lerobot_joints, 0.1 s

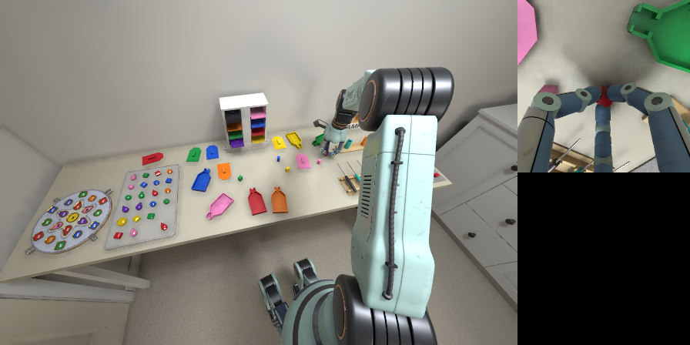R joints 34 37 80 8 54 54, 466 -323 26, 1 0 -100, -2 -100 0, 11, tips 0 -13 145, 12 6 145, -12 6 145. Torso joints 170. Base. Camera 49 183 612, 57 -22 -79, -37 -93 0
{"j1.pos": 33.8, "j2.pos": 36.6, "j3.pos": 80.1, "j4.pos": 7.7, "j5.pos": 54.0, "j6.pos": 53.5, "grip.pos": 8, "thumb_x.pos": 0.0, "thumb_y.pos": -12.8, "thumb_z.pos": 145.0, "index_x.pos": 12.3, "index_y.pos": 6.0, "index_z.pos": 145.4, "middle_x.pos": -12.5, "middle_y.pos": 6.0, "middle_z.pos": 145.5, "t1.pos": 169.6, "forward.pos": 0.0, "left.pos": 0.0, "turn_left.pos": 0.0}

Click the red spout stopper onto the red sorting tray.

{"j1.pos": 33.8, "j2.pos": 36.6, "j3.pos": 80.0, "j4.pos": 7.7, "j5.pos": 54.0, "j6.pos": 53.5, "grip.pos": 0, "thumb_x.pos": 0.0, "thumb_y.pos": -6.9, "thumb_z.pos": 142.5, "index_x.pos": 2.1, "index_y.pos": 1.0, "index_z.pos": 140.3, "middle_x.pos": -2.0, "middle_y.pos": 1.8, "middle_z.pos": 140.3, "t1.pos": 169.6, "forward.pos": 0.0, "left.pos": 0.0, "turn_left.pos": 0.0}
